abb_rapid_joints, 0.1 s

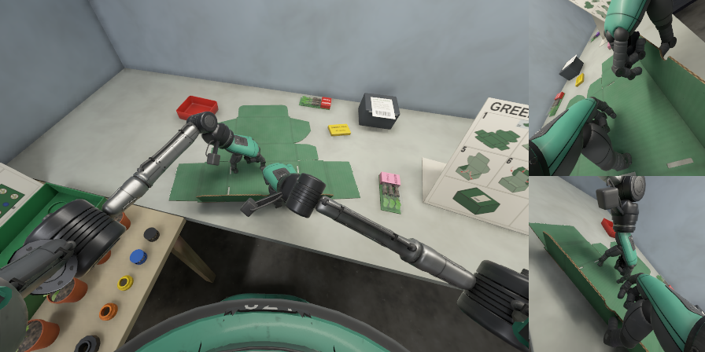R joints 26 32 -59 117 3 -67 47, 416 -9 58, 13 4 -99, 93 35 14, 22, tips 17 20 107, 18 70 107, 6 44 75, -10 40 67, -21 39 60. L joints 41 19 -40 69 66 -68 -58, 524 63 16, 1 0 -100, -21 98 0, 47, tips 13 -5 124, 14 -90 125, 6 -44 73, -10 -40 65, -22 -39 58. Torso joints 304. Base. Head 1 51. Camera 102 1 569, 58 2 -81, 2 -100 0
T_ROB_R: MoveAbsJ [25.6,31.7,-58.7,117.1,3.3,-67.4,47.3], vmax, fine, tool0;
T_ROB_R: g_MoveTo 21.7;
T_ROB_R: Set_thumb [17.4,20.0,107.3];
T_ROB_R: Set_index [18.3,69.9,106.7];
T_ROB_R: Set_middle [6.2,43.6,74.5];
T_ROB_R: Set_ring [-9.6,40.1,66.5];
T_ROB_R: Set_little [-21.2,39.1,59.8];
T_ROB_L: MoveAbsJ [40.6,19.3,-39.7,69.3,66.2,-67.9,-57.7], vmax, fine, tool0;
T_ROB_L: g_MoveTo 47.0;
T_ROB_L: Set_thumb [13.1,-4.7,124.0];
T_ROB_L: Set_index [13.6,-89.8,124.9];
T_ROB_L: Set_middle [6.2,-43.5,72.9];
T_ROB_L: Set_ring [-9.6,-40.5,64.5];
T_ROB_L: Set_little [-21.5,-39.5,58.1];
Set_torso [303.6];
Set_base [0.0,0.0,0.0];
Set_head [1.4,50.7];

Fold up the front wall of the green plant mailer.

T_ROB_R: MoveAbsJ [29.7,30.3,-56.3,111.9,9.0,-65.8,43.6], vmax, fine, tool0;
T_ROB_R: g_MoveTo 25.4;
T_ROB_R: Set_thumb [15.4,19.0,105.3];
T_ROB_R: Set_index [16.3,76.3,107.6];
T_ROB_R: Set_little [-20.6,39.1,59.3];
T_ROB_L: MoveAbsJ [40.1,18.9,-39.9,67.5,66.4,-67.5,-59.1], vmax, fine, tool0;
T_ROB_L: g_MoveTo 47.7;
T_ROB_L: Set_thumb [14.7,-3.5,124.3];
T_ROB_L: Set_index [15.1,-89.7,125.3];
T_ROB_L: Set_middle [6.3,-43.2,72.4];
T_ROB_L: Set_ring [-9.6,-40.5,64.6];
T_ROB_L: Set_little [-21.4,-39.5,58.2];
Set_base [0.0,0.2,0.0];
